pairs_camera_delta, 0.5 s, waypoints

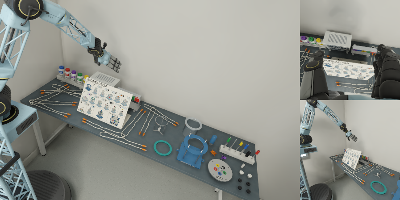R -323 -269 1480, 7 23 97, 96 26 -13, 152, tips 0 -92 176, 30 90 178, 0 90 178, -30 90 178. Base. Camera 2015, 17 -76 -62

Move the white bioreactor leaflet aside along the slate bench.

position x=-49 y=+13 z=+11 rotation rx=-6.7 ry=-23.5 rz=-24.6 thumb thumb_x=+0 thumb_y=+0 thumb_z=+0 index index_x=+0 index_y=+0 index_z=+0 middle middle_x=+0 middle_y=+0 middle_z=+0 ring ring_x=+0 ring_y=+0 ring_z=+0
